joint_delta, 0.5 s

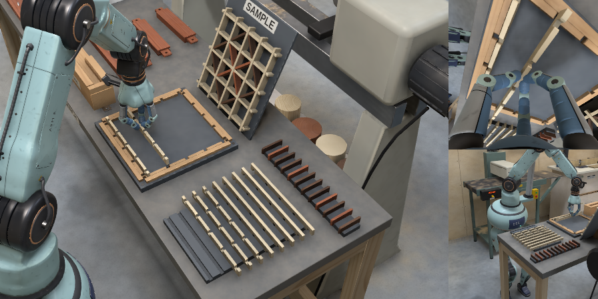R joints -38 24 107 -9 42 45, 356 285 59, 0 -1 -100, 100 -1 0, 2, tips 0 -12 145, 5 5 144, -5 5 143. Torso joints 244. Base. Camera -65 -781 1092, 38 59 -71, 84 -55 -1

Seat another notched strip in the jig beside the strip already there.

R502510494501503500520t500524485i475483477m525484478 B500500500
